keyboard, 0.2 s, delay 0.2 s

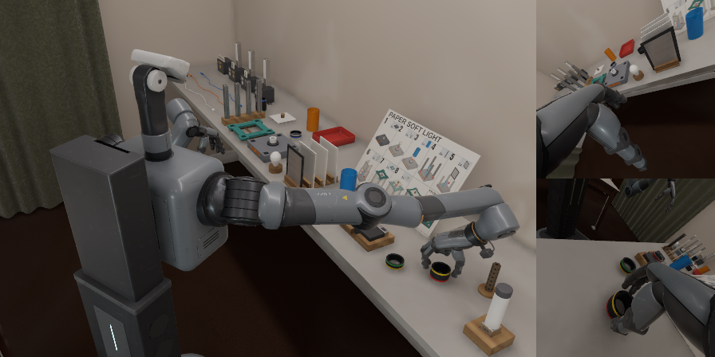R 482 865 968, 0 100 2, -83 -1 56, 59, tips 17 9 123, 27 84 125, 6 84 125, -13 40 67. L -204 732 1389, 0 100 0, -55 0 -84, 96, tips 17 13 122, 29 -106 123, 6 -107 125, -18 -107 121. Base. Camera 902, 0 51 86, 100 0 0

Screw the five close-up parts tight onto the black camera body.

R> d2 f3 e2 x10 thumb 0 2 0 index 0 -2 0 middle 0 -2 0
